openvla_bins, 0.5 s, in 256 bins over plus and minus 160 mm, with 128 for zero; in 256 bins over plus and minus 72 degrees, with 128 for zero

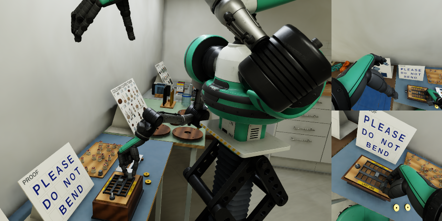R -133 230 919, 10 99 0, -98 10 19, 3, tips 15 34 124, 16 59 126, 7 45 63, -10 42 56, -22 41 51. L -135 -172 556, -17 78 60, 94 -5 34, 96, tips 15 12 123, 21 -106 124, 4 -106 125, -13 -107 122, -28 -104 102. Base. Camera 611, 6 -95 -31

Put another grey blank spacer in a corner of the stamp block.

130 134 125 151 126 138 0 128 128 128 128 128 128 128 128 128 128 128 128 128 128 128 128 128 128 128 128 128 255 128 128 128 128 128 128 128 128 128 128 128 128 128 128 128 128 128 128
